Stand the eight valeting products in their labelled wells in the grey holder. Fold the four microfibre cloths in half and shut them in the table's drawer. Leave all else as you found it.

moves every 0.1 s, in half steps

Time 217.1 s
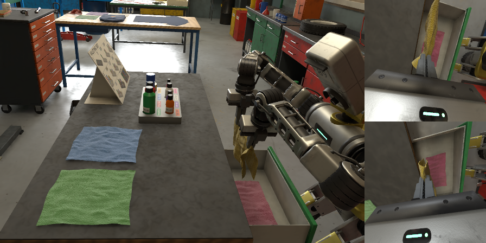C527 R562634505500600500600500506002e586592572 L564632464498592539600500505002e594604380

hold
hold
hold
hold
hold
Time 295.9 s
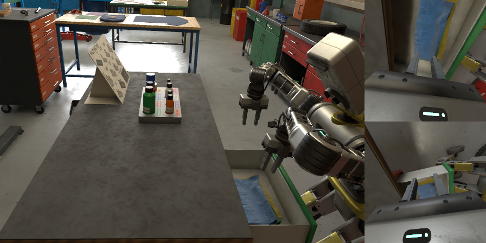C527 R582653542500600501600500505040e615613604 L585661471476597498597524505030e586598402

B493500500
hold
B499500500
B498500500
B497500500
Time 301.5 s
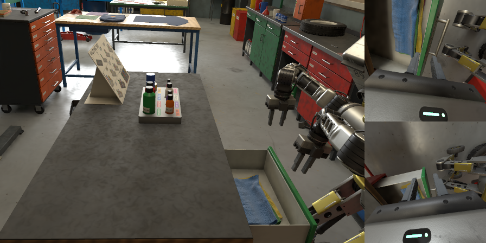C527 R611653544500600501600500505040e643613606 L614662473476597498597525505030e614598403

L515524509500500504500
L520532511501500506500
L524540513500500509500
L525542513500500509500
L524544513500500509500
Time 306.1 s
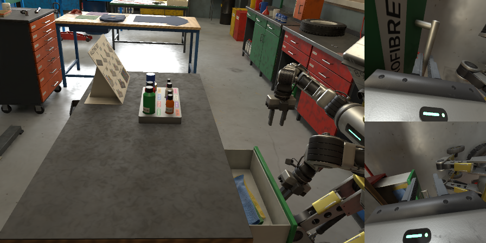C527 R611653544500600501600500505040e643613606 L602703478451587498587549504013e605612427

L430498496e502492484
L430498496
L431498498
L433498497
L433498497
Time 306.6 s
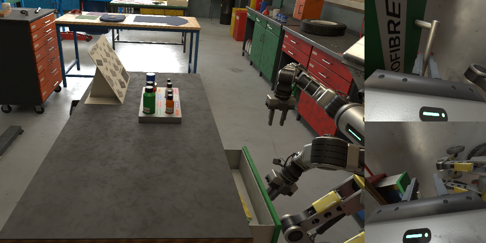C527 R611652543500600501600500505040e643613606 L591703477451587498587549504013e605611423

L430498496
L430498496
L433498497
L433498497
L431498498e500500500
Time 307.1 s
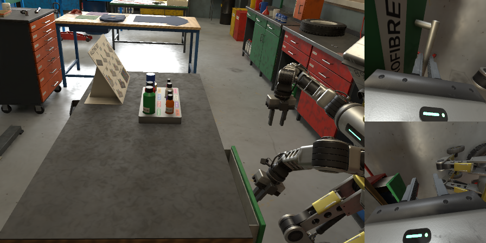C527 R611652543500600501600500505040e643613606 L577703476451587498587549504013e605611421

L431498498e500500504
L433498497
L442498498
L449498499
L456498500
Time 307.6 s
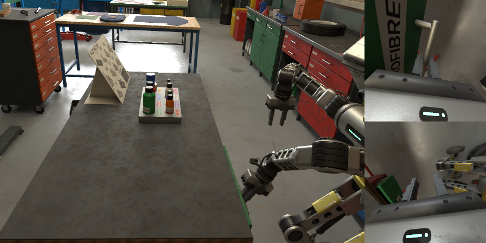C527 R611652543500600501600500505040e643613606 L567703476451587497587549504013e605612421

L460498498e498516495
L462498499e497520493
L462498499e497522493
L462498499
L462498499
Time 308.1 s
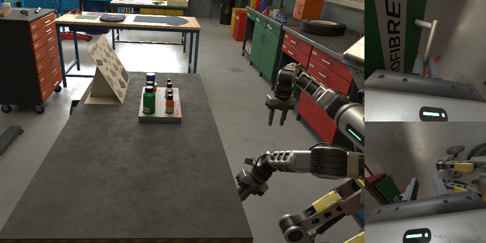C527 R611652543500600501600500505040e643613606 L563703476451587497587549504013e605616419

L464498499
L465498500
L467498500
L471498500
hold
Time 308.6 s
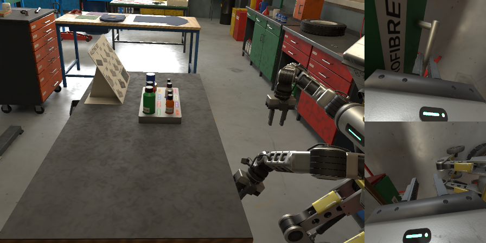C527 R611652543500600501600500505040e643613606 L559703476451587497587549504013e605616419

L478498501
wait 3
L478498501
L476498500
L476498500
L476498500
L474498501
L471498500
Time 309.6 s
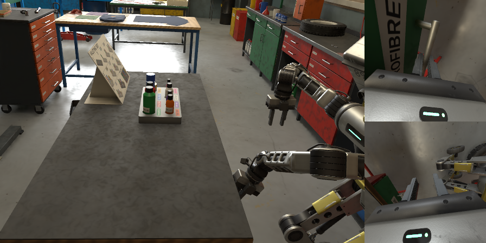C527 R611652543500600501600500505040e643613606 L558703475451587497587549504013e605617420

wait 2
L474498501
L478498501
L485498500
L489498500
L494498501
L496498502
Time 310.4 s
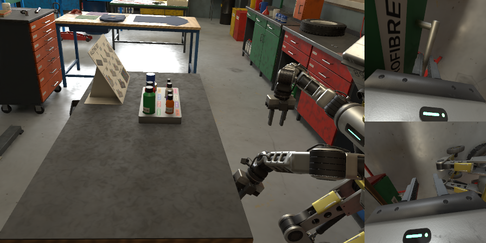C527 R611653544500600501600500505040e643613606 L558703475450587497586550504013e605617419

hold
hold
L496498502500500504517
hold
hold
hold
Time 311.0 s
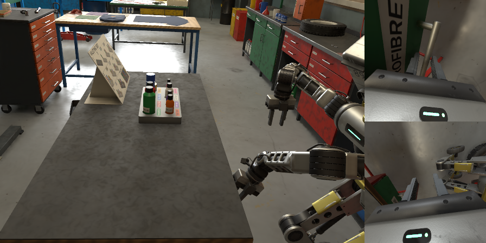C527 R611653544500600501600500505040e643613606 L558703476448586497586552505030e605617419

hold
hold
L503496501
L507490501
L511482500
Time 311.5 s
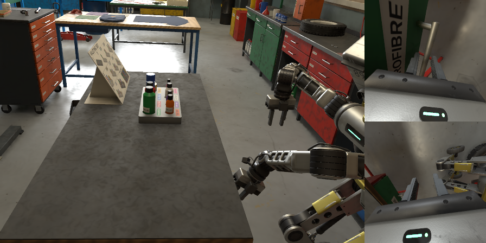C527 R611653544500600501600500505040e643613606 L559702476448585497585552504030e605616419

L513476501
L516474502
L516474502501500497500e505474498
L515472500
L518472501
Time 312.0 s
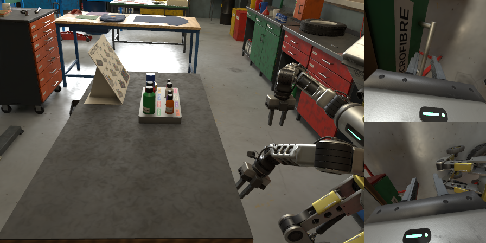C527 R611653544500600500600500505040e643613606 L563694476449586498586551505030e606610418

L518472501
L521470502
L524470500
L527470501
L522478501
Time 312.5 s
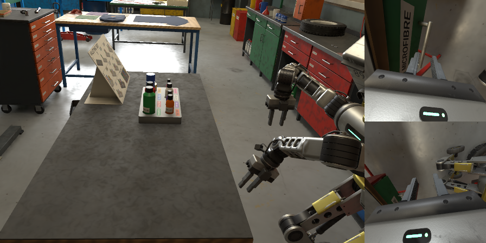C527 R611653544500600501600500505040e643613606 L569687476449586498586551505030e608604415

L513486501
L507492501
hold
L500500500
hold
R500500500500500500540 L500500500500500500540
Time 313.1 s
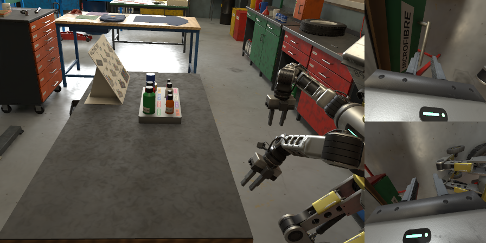C527 R611653544500600501600500505040e643613606 L571685476449586498586551505030e609603415

R500500500500500500540 L504498494499500498540
R500500500500500500540 L511492486500500496540
R500500500500500500520 L520484471499500494540
L528478461500500491500
L536476453501500488500e525474449
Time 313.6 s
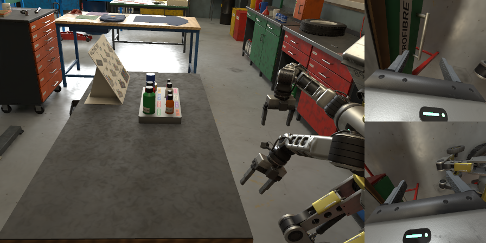C527 R611653544500600500600500505100e643613606 L574682472452588497588548504079e611600409

L539474450501502487500
L538474448501500487500
L538474448501500487500
L538474448501500487500
L537472450501500487500
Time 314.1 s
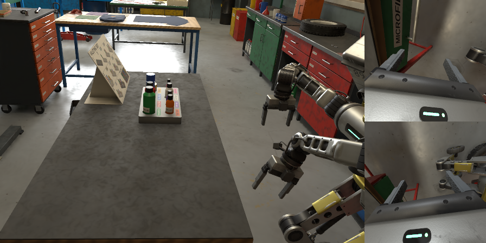C527 R611653544500600500600500505100e643613606 L585675457464593499593536504100e620595392

L537472450499500487500
L539472450499500487500
L538474448500500485500e550494449
L538474448500500485500
L536474453501500487500
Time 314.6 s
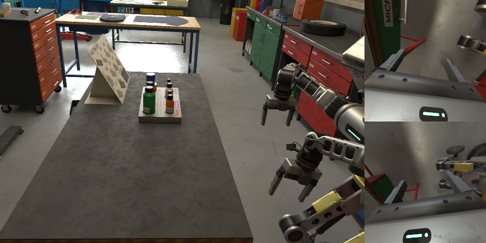C527 R611653544500600500600500505100e643613606 L596667443476597499597524504100e633594378

L533476457500500489500
L523482468499500492500
L515490480499500494500
L507496490
hold
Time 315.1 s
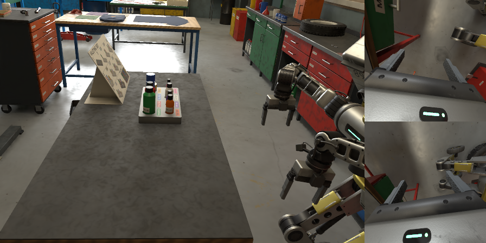C527 R611653544500600500600500505100e643613606 L602663435483598499598517504100e641596371

hold
hold
hold
hold
hold
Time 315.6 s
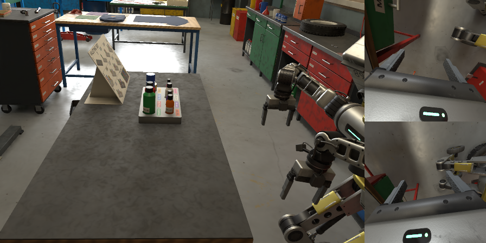C527 R611653544500600501600500505100e643613606 L601663435483598499598517504100e641596371

hold
hold
hold
hold
hold
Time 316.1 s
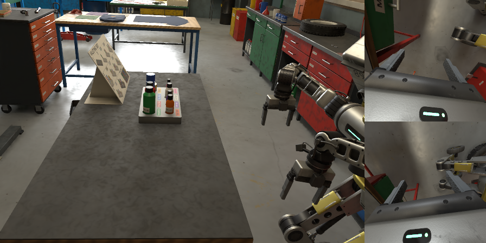C527 R611653544500600501600500505100e643613606 L601663435483598499598517504100e641596371

done
